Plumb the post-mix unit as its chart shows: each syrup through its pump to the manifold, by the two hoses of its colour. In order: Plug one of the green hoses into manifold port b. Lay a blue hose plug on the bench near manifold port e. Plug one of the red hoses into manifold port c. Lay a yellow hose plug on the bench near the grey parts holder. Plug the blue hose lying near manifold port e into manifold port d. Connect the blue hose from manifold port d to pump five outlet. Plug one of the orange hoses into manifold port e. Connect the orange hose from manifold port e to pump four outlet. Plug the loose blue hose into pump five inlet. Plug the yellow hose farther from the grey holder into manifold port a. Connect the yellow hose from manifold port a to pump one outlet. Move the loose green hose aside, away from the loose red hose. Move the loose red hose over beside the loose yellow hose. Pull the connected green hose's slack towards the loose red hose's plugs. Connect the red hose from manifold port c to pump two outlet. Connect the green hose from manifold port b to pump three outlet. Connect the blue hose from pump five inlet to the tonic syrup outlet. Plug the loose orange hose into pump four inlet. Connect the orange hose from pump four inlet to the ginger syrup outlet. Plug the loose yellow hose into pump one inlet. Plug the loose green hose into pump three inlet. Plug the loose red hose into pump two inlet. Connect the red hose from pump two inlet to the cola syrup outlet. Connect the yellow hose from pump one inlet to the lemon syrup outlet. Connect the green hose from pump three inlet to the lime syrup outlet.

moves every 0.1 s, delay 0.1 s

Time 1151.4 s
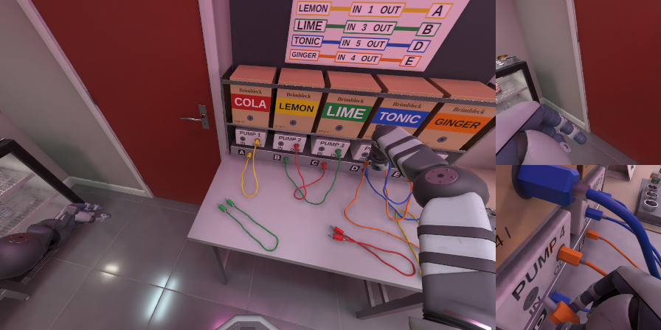C544 R622630384488577563591535476005t512527605i513552606m506536561r491534554e588564298 L396614319538577552581500441016t513481605i513440605m506464562r492466556e374595223 E500545

R483518481502503491500
R483522486503504492500
R485526492503505493500
R488528497504506493500
R491528499504506494500
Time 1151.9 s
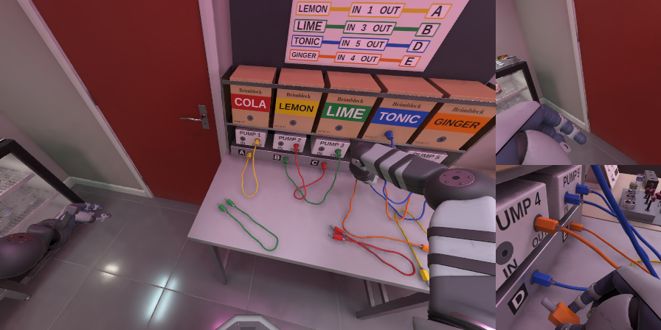C544 R613640377503574567593522471006t512526605i513553606m506536561r491534554e590565298 L396614320538577552581500442016t513481605i513440605m506464562r492466556e374595223 E500545

R492526499504505495500
R495522498503503496500
R498519498502501496500
R499513499501500497500
R500509499501500498500
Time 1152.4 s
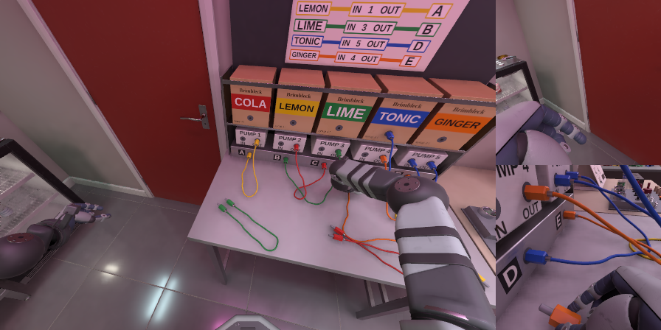C544 R610653377515570570592516465006t512526605i513553606m506536561r491534554e582576302 L396614319538577552581500442016t513481605i513440605m506464562r492466556e375595223 E500545

R500504499
hold
hold
hold
hold
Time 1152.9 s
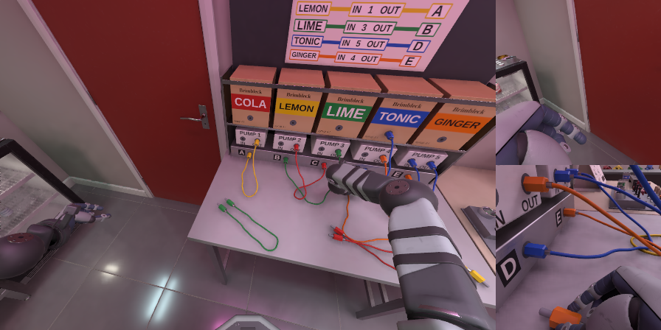C544 R610656377517569571593514465006t512526605i513553606m506536561r491534554e580578303 L396614319538577552581500441016t513481605i513440605m506464562r492466556e374595223 E500545

hold
hold
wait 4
Rt500504499
Rt500502499i500498499
Rt501500500i500501500
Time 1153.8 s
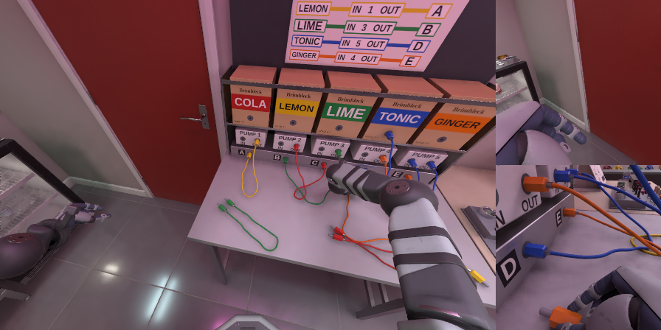C544 R610656377517569571593514465006t512526605i513553606m506536561r491534554e580578303 L396614319538577552581500441016t513481605i513440605m506464562r492466556e374595223 E500545

Rt500499500
Ri500501500
Rt500499500i500501500
Rt500498500i500502500
Rt500495500i500504500
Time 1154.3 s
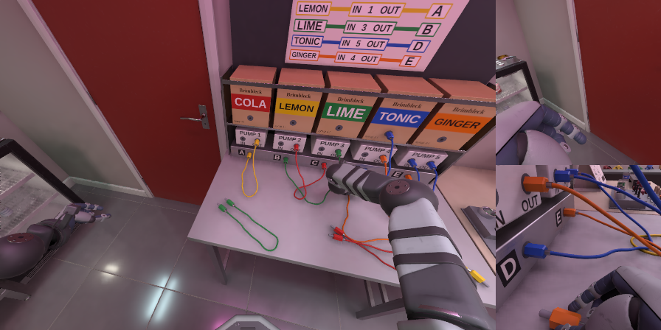C544 R610656377517569571593514465009t512524605i513555606m506536561r491534554e580578303 L396614319538577552581500441016t513481605i513440605m506464562r492466556e374595223 E500545

Rt500494499i500506499m500500501r500500501
Ri500504499
Rt500498499r500500501
Rm499500501r500500501
hold
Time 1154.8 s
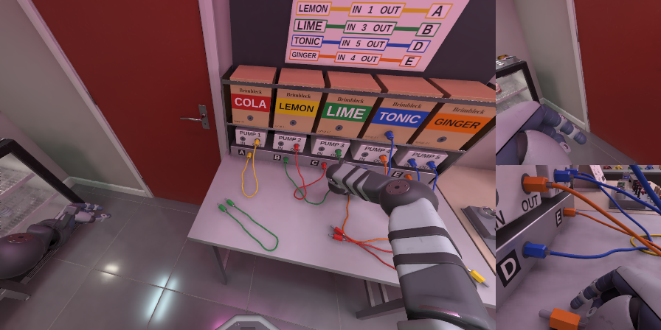C544 R610656377517569571593514465017t512519604i513560605m505536562r491534555e580578303 L396614319538577552581500442016t513481605i513440605m506464562r492466556e374595223 E500545

Ri500499500
hold
R500495499
R500489498
R498483495
R494481490
R489484486
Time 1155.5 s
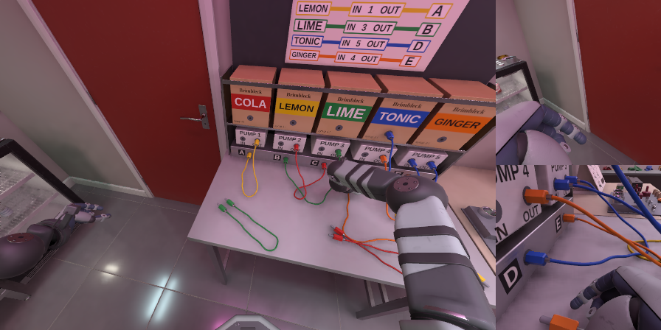C544 R609651376516569571593514465017t512519604i513560605m505536562r491534555e582575302 L396614319538577552581500441016t513481605i513440605m506464562r492466556e374595223 E500545

R486488482
R487492483
R491494487
R495496492
hold
